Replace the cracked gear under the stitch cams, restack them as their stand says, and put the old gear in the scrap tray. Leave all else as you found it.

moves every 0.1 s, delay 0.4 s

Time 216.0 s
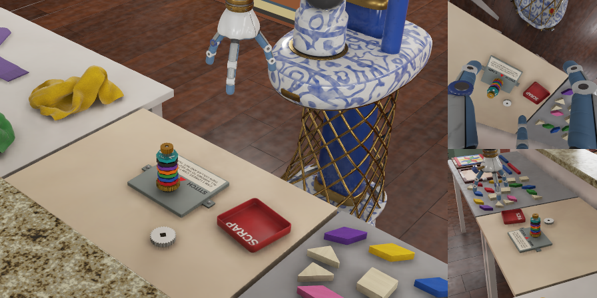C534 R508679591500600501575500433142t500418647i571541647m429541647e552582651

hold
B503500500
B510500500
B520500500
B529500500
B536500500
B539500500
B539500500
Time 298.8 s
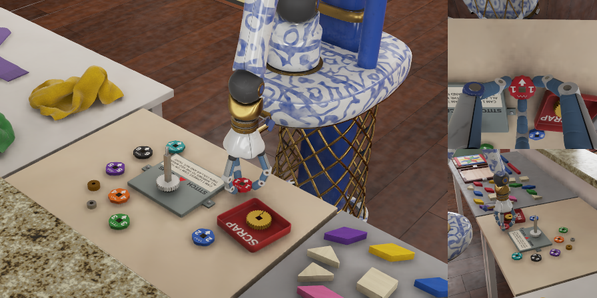C534 R512736567500600500532500405042t500471646i525514646m475514646e527600599

R458472499
R457475499
R455478500
R455483500
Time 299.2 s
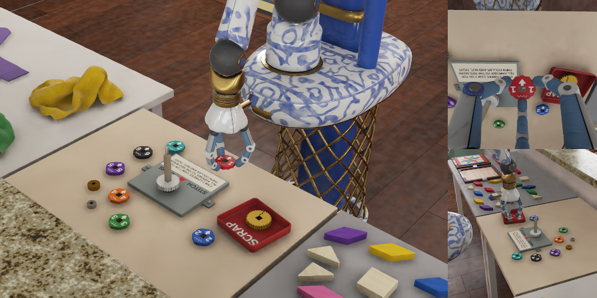C534 R502722567500600499532499405042t500471646i525514646m475514646e526592610

R463493500
R474502500e490509492
R487504499500500501500e496506493
R496504499
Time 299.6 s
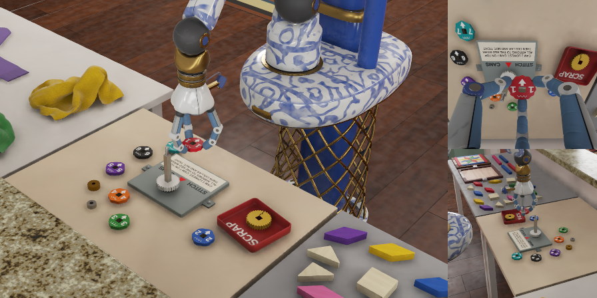C534 R482709566501600500532499405042t500471646i525514646m475514646e520592614

hold
hold
hold
R500505500
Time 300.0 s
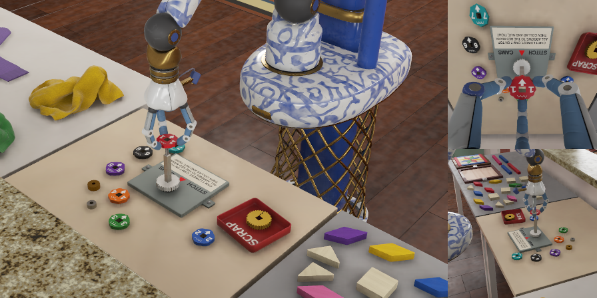C534 R470708566501600500532500405042t500471646i525514646m475514646e515595612

R500510500
R500513500
R500514500
R501512500
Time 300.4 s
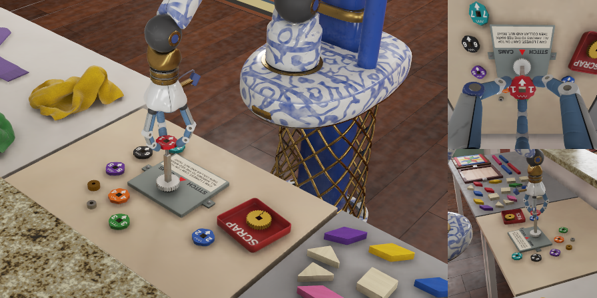C534 R470709566500600500532500405042t500471646i525514646m475514646e515595612

R500509500
hold
hold
R500500500i481491492
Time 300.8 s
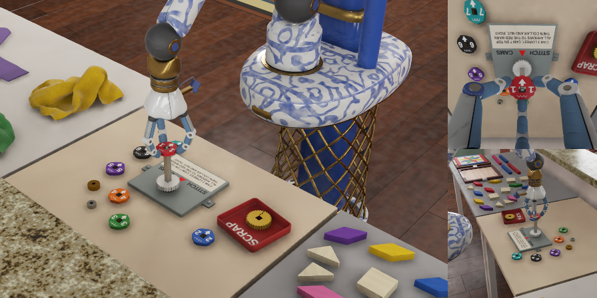C534 R470713566500600500532500405042t500471646i525514646m475514646e513597610

hold
R500502500
R500515500
R500529500t500512496i486492495m515491494
R500537500t500504499i495497499m505497499
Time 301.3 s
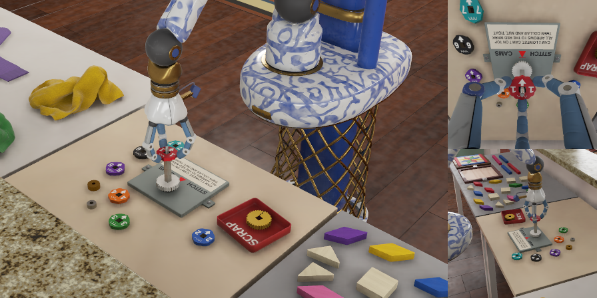C534 R470716566500600500532500405042t500471646i525514646m475514646e512598609

R500535501t500499500i501500500m499500500
R500524501t500499500i501501500m499501500
R500511500t500498500m499501500
R500503500t500498500i501501500m498501500
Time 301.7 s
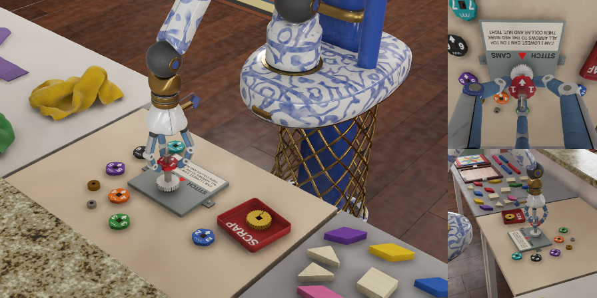C534 R470725566500600500532500405042t500471646i525514646m475514646e510601606

Rt500495500i504502500m496502500
Ri505503500m495503500
Rm497502500
R500497500m498501500
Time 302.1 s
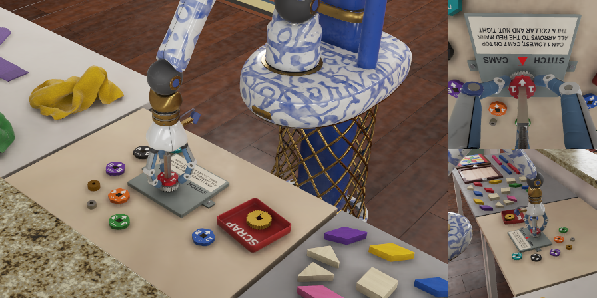C534 R470733566500600500532500405047t500468647i527515646m473516647e506607602

R501488500t500498500m499501500
R501477500i501501500
R500467500
R500461500m499500500
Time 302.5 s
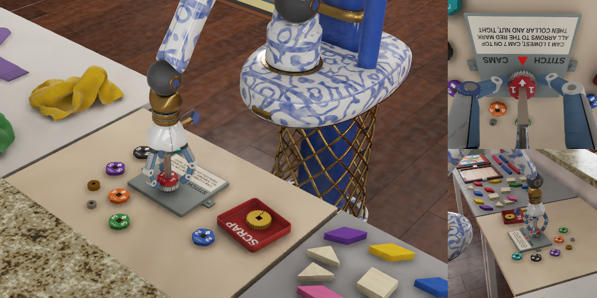C534 R470733566500600500532500405056t500464647i531518647m469518647e506607602

R500458500
R501460499
R506467490
R511476478
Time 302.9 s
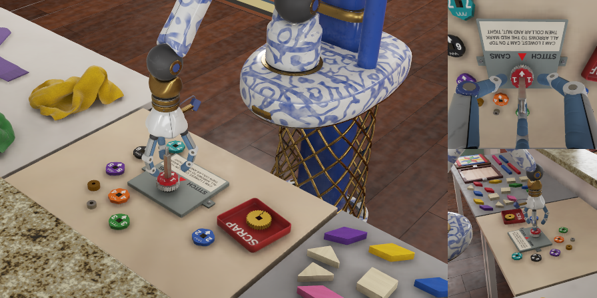C534 R470725566500600499532500405059t500462647i532519647m468519647e509602606

R518491465
R522504457
R524515455e508519470
R524521456
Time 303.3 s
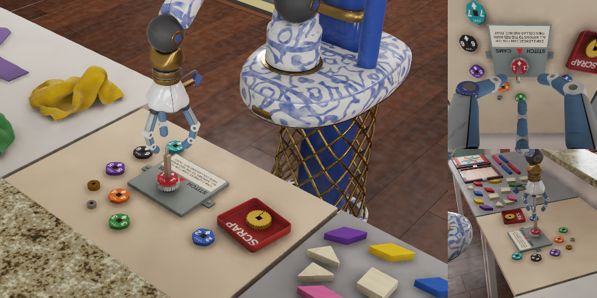C534 R472707564500600499532500405059t500462647i533519647m467519647e515595612

R522526459
R520531462
R518538466
R514541472
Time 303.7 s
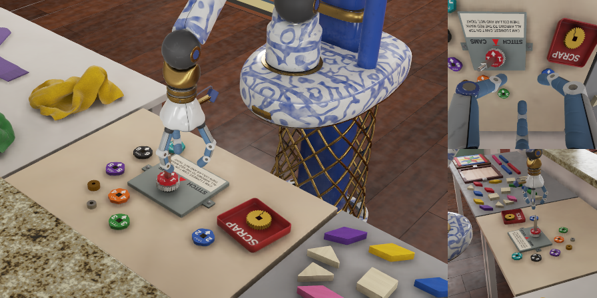C534 R481709546500600501532501405059t500462647i533519647m467519647e519600603

R509540482
R505534491
R502522496
R500510499
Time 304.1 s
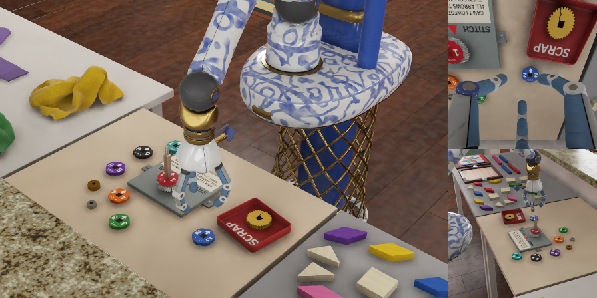C534 R488721532500600501532501405059t500462647i533519647m467519647e520612590

hold
hold
hold
hold
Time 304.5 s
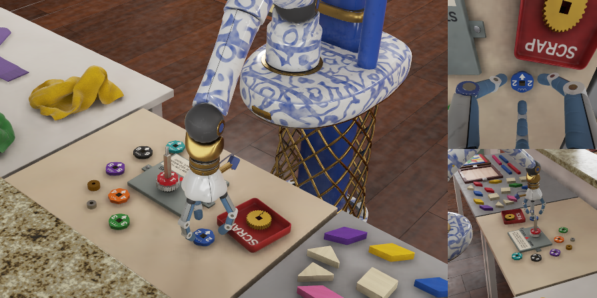C534 R491736526500600500532500405059t500462647i533519647m467519647e520622583

R500504500
R499509500t500502500i498499500m502499500
R499510499t500504499i495497499m506497499
R499509499t500502500i498499500m502499500
R500507500t500505500i496498500m505498500
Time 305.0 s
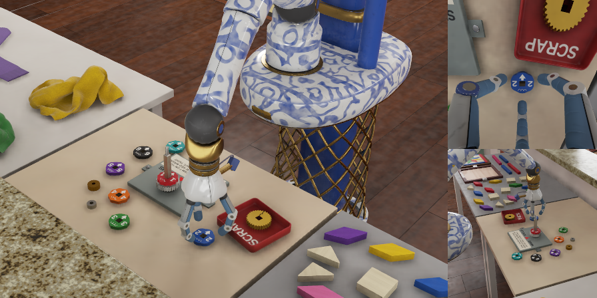C534 R491736526500600500532500405059t500462647i533519647m467519647e519622583

R500504500i497498500m504498500
Rt500504500i496498500
Rt500505500i496498500m504498500
Rt500502499i497498499m503498499
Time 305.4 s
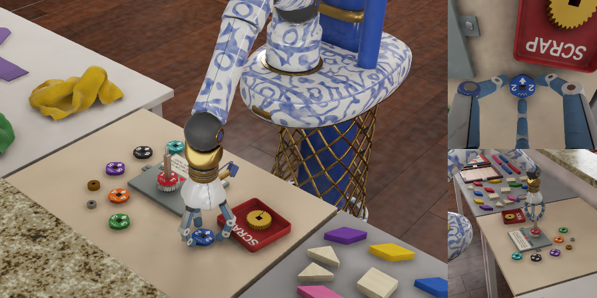C534 R490740526500600500532500405053t500465646i530517646m471517646e519625582

Rt500508497i489494496m511493496
Rt500514495i482489492m519489492
R500494501t500516494i480489491m520488490
R500486501i481489492m520489491
R498474504
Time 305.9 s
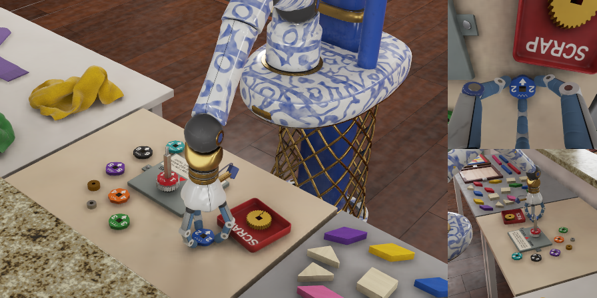C534 R490741526500600500532500405045t500469646i527516646m474515647e518626582

R495464509m519489491
R491458518i481490492
R487459526
R483462532
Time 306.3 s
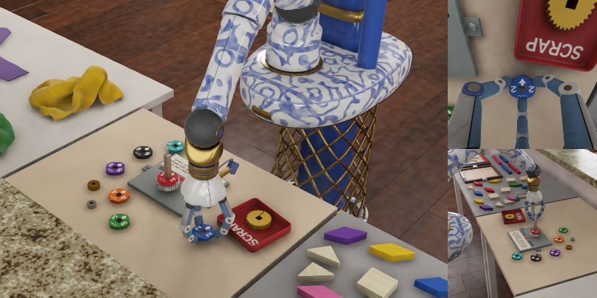C534 R490737526500600500532500405042t500471646i525514646m475514646e519624583

R481466537
R479472540
R478476542e498478526
R476481544
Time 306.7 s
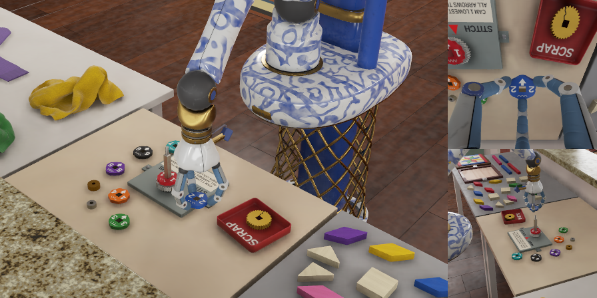C534 R487722533500600499532499405042t500471646i525514646m475514646e519611591

R477487543
R481496537501499500500
R486504527
R493506514501500500500
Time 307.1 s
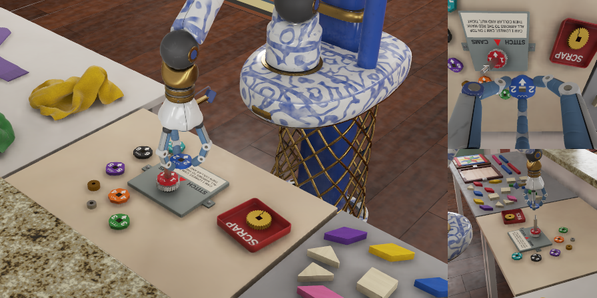C534 R477708552500600499532499405042t500471646i525514646m475514646e518599604

R497504504
R500502500
R500501500
hold
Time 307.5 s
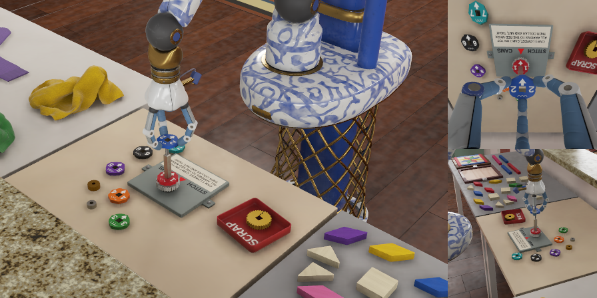C534 R470708566500600500533500406042t500471646i525514646m475514646e515595612

hold
R500505499
R500510499500501500500
R500513500
R500514500
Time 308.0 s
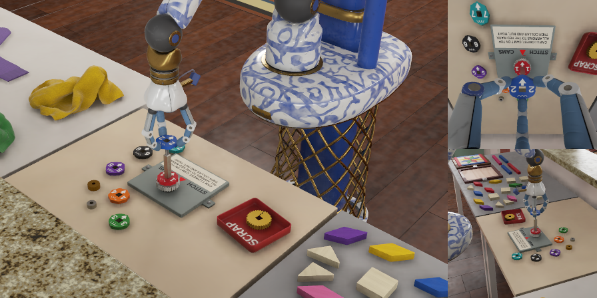C534 R470708567500600500533500406042t500471646i525514646m475514646e515595612

R500512500
R500511500
R500517500
R500525500t500511497i485493495m515491494
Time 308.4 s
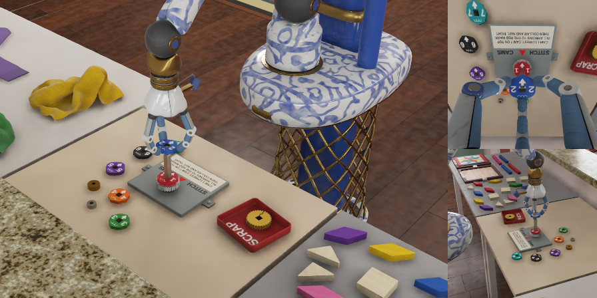C534 R470712566500600500532500405042t500471646i525514646m475514646e514596610

R500530500t500504499i495498498m505497498
R500530501t500499500i501500500m499500500
R500521501t500499500i501501500m499501500
R500510500t500498500i501501500m499501500
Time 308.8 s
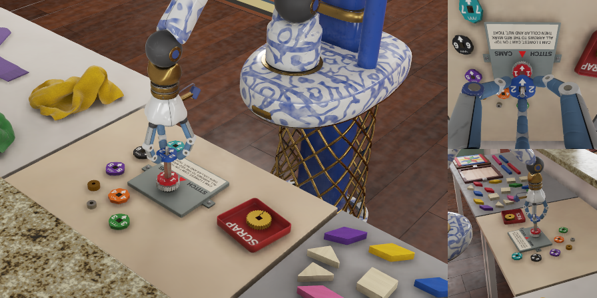C534 R470718566500600500532500405042t500471646i525514646m475514646e512599608

Rt500498500i502501500m498501500
Rt500496500i503502500m497502500
R500500500
Ri503501500m497502500
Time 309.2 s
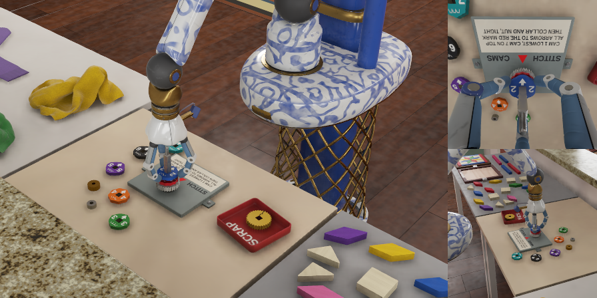C534 R470730566500600500532500405046t500469646i527515646m474515646e507605604

R500498500t500498500i502501500m497502500
R500490500t500498500i502501500m497502500
R500479500
R500469501
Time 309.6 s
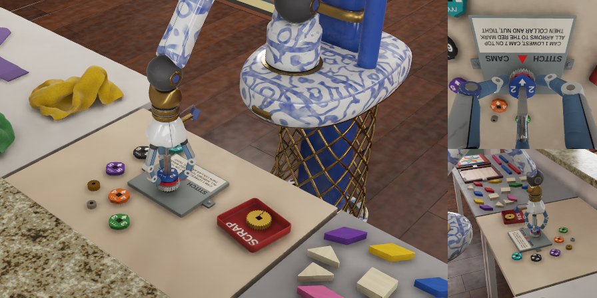C534 R470731566500600500532500405051t500466646i529517646m472517646e507605603

R500463500t500499500i501501500m499500500
R501462500
R499467499
R493478492
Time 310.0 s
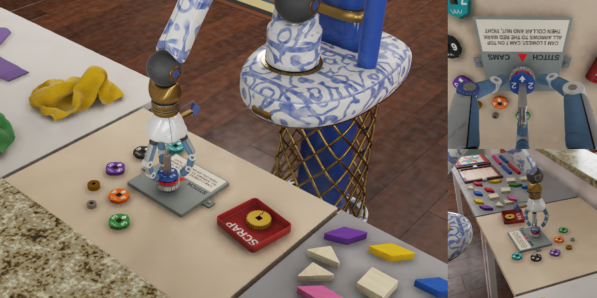C534 R470726566500600500532500405057t500463646i532518646m468519646e509603605

R485491483e496509490
R476507472
R470518465
R469526464
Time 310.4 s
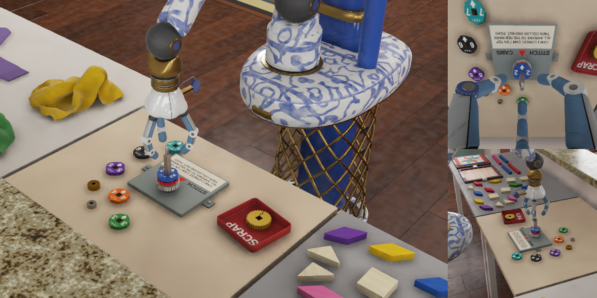C534 R470711566500600500532500405059t500462646i532519646m467519646e514596611

R470531465
R472535467
R474538470
R481537478
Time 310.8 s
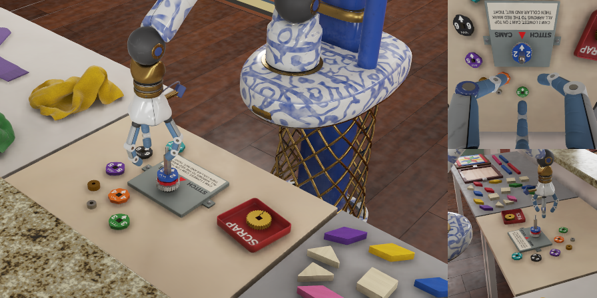C534 R462711558500600501532500405059t500462646i533519646m467519646e508605604

R488532487
R494521494
R498511498
hold
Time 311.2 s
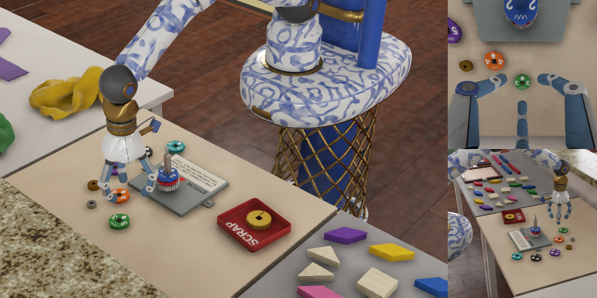C534 R448726542501600501532501405059t500462646i533519646m467519646e498626593

hold
R500500500
hold
R500501500
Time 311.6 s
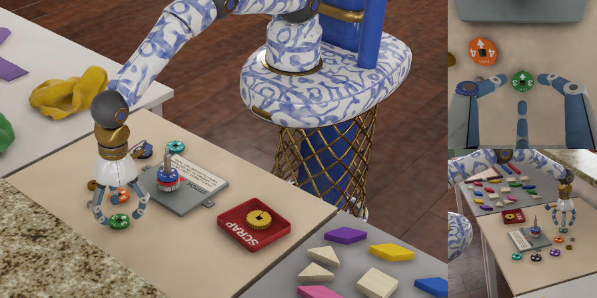C534 R445736538500600501532500405059t500462646i533519646m467519646e495636591

R500505499
R500508499t500502500i498499500m502499500
R500510500t500503499i495497499m505497499
R500509500t500501500i499499500m502499500
R500506500t500504500i497498500m504498500
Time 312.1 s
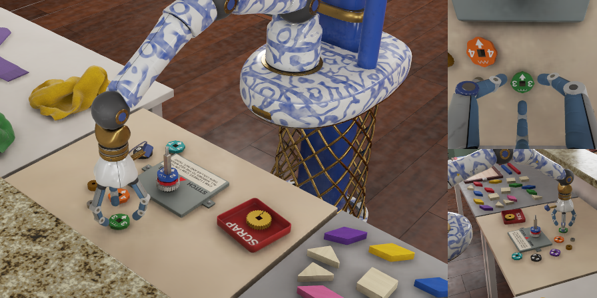C534 R445737538500600500532500405059t500462646i533519646m467519646e495636590

R500504500t500503501i497498501m503498501
Rt500504501
Rt500504500i496498500m504498500
Rt500505500i496498500m504498500
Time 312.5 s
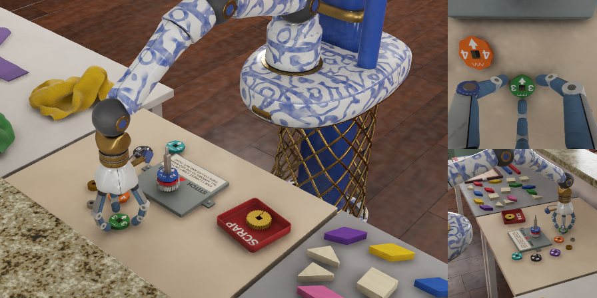C534 R445741538500600500532500405054t500464646i530517646m470517646e495638590

Rt500506499i493496498m508496498
R500499500t500511496i485492494m515491494
R500494500t500516493i479488490m521487489
R500487500t500515494i481489491m520488490
R502475502
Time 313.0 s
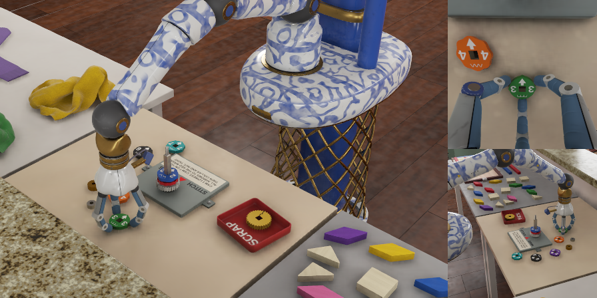C534 R445741538500600500532500405045t500469647i527515647m474515647e494639590

R505466506i480490492
R510460512i480490491
R515460517
R519462522
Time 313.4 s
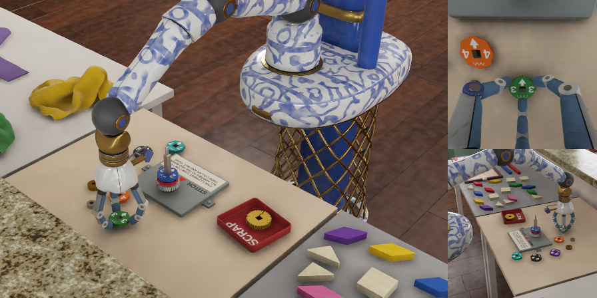C534 R445739538500600500532500405042t500471646i525514646m475515646e495637590

R522466526e521457518
R524470529e523460519
R527474532
R529480534
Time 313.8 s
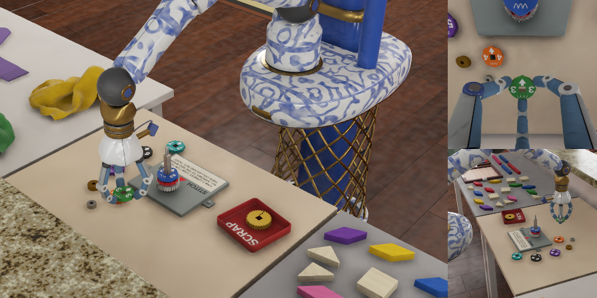C534 R449723542500600499532500405042t500471646i525514646m475515646e499622595

R528486533
R522495527
R516503520
R508506510
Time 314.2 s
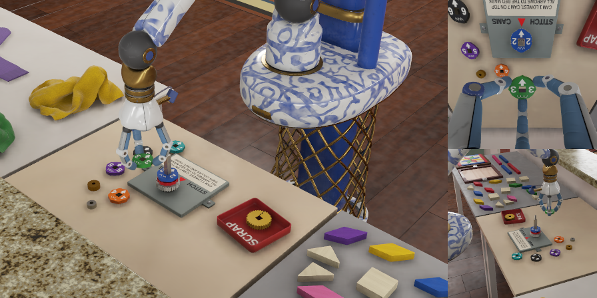C534 R460710554499600499532499405042t500471646i525514646m475515646e509604604

R503505503
hold
hold
hold
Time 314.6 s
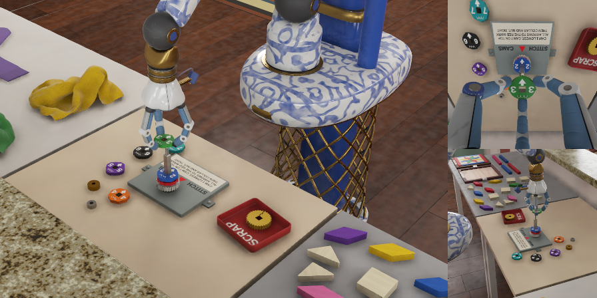C534 R469707565499600499532500405042t500471646i525514646m475515646e515595612

R499505500
R499511500
R499514500
R500514500500501500500
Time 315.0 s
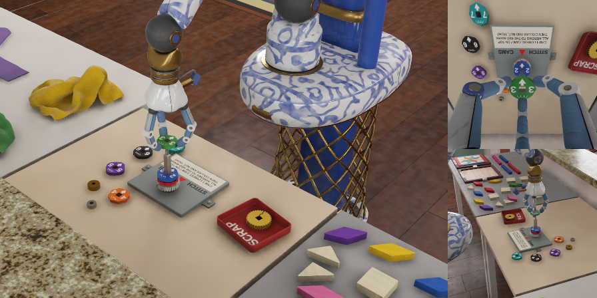C534 R470708566500600500532500405042t500471646i525514646m475515646e515595612

R500512500
R500510500
R500514500
R500520500t500511496i485492494m515490493
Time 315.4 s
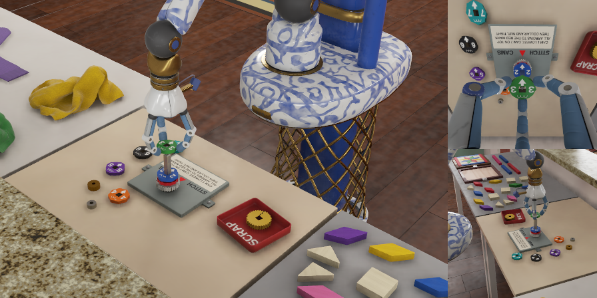C534 R470712566500600500532500405042t500471646i525514646m475515646e514596610

R500524500t500504499i495497499m505497499
R500524501t500499500i501500500m499500500
R500517501t500499500i501501500m499501500
R500509500t500498500i501501500m499501500
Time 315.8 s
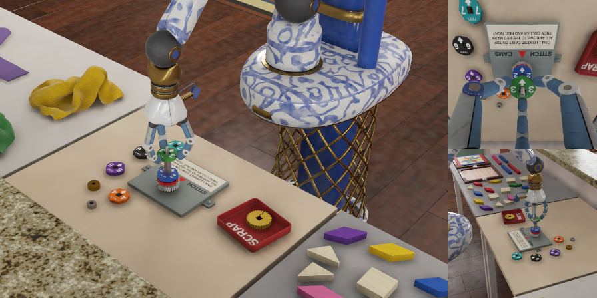C534 R470717566500600500531500405042t500471646i525514646m475515646e512599608

Rt500498500i502501500m499501500
Rt500495500i504502500m495503500
Ri504503500
hold
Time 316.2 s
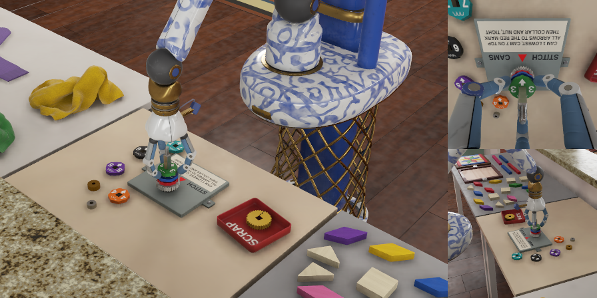C534 R470727566500600500531500405045t500469646i527515646m474515647e509604604

R500497500t500498500i502502500m498501500
R500485500i502501500m498501500
R500470500t500499500
R500458501m499500500
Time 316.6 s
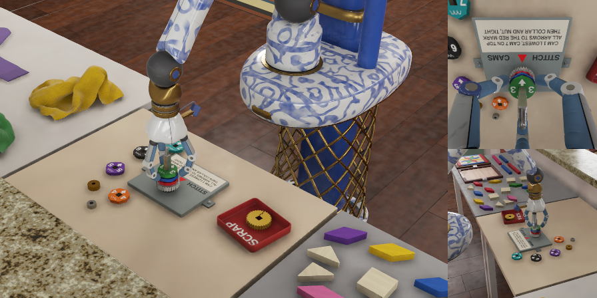C534 R470728566500600500531500405053t500465646i530517646m470518647e508604604

R499453500
R490461498
R478473495
R465493492
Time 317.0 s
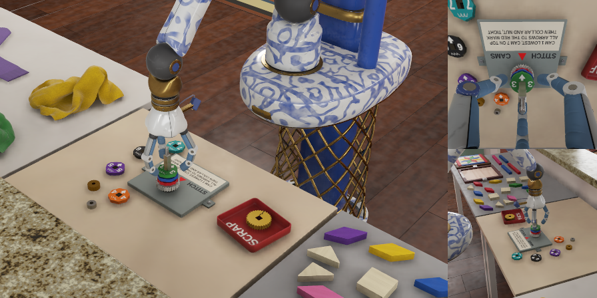C534 R470722566500600500531500405058t500463646i532519646m468519647e510601607

R458512490500499500500
R458528490
R464538491
R472546493e476537482
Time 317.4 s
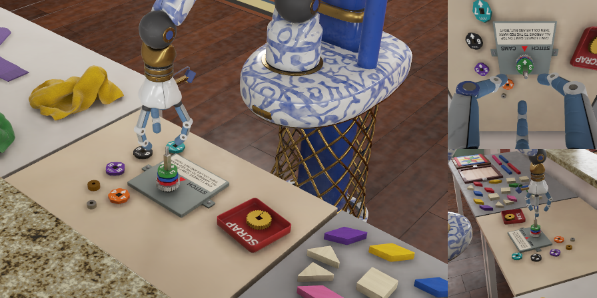C534 R465705566500600500531500405059t500463646i533519646m467519647e513596612

R480549495e480536483
R488544498
R494537499
R498523500
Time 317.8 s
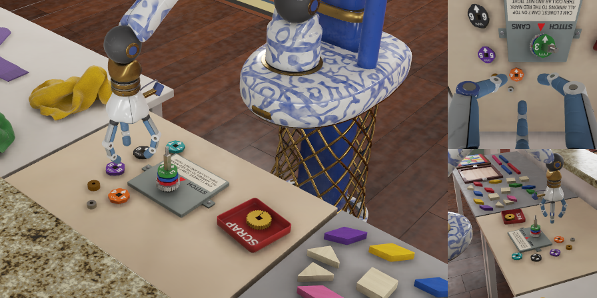C534 R449715562501600501532500405059t500463646i533519646m467519647e501608606

R500510500
R501503500
hold
hold
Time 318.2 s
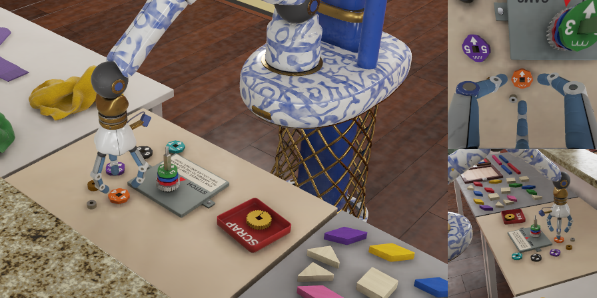C534 R443733560501600500532500405059t500463646i533519646m467519647e494621600

R500499500
hold
hold
R499504500
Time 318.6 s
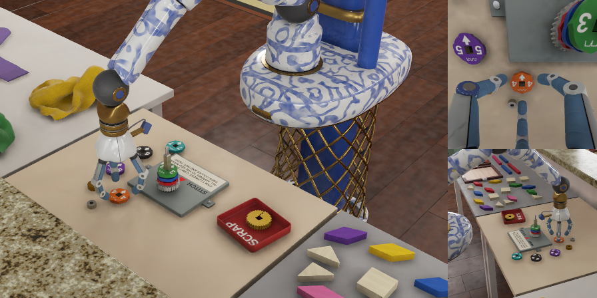C534 R443736560500600500532500405059t500463646i533519646m467519647e493623600

R499508500t500502500i498499500m502499500
R499510499t500504499i495497499m506497499
R500509500t500502500i498499500m502499500
R500507500t500504500i496498500m504498500
R500505500t500504501i497498501m504498501
Rm504498500
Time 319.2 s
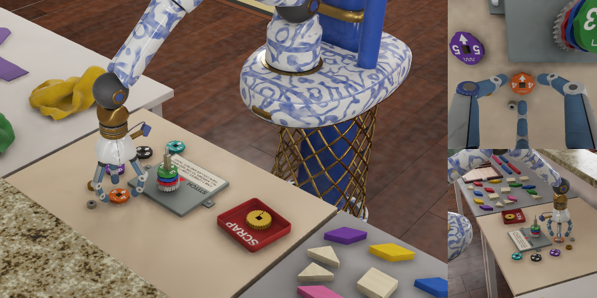C534 R442738560500600500532500405058t500463646i532518646m468518647e493624599

Rt500504500i496498500m504497500
Rt500504499i495497498m505497498
Rt500510497i487493495m513492495
R500499501t500515494i480489491m520489491
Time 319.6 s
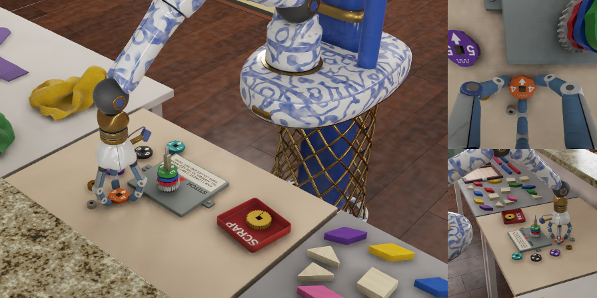C534 R442741560500600500532500405048t500468647i528516647m473516647e492626599

R500494500t500516493i480489491m521488490
R500486500t500516494
R502473501t500515494
R505461501
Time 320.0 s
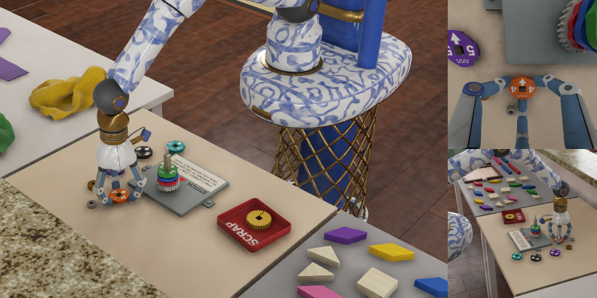C534 R442741560500600500532500405043t500470646i526515646m475514646e492626599

R511455502
R518453504
R525455506
R532460508
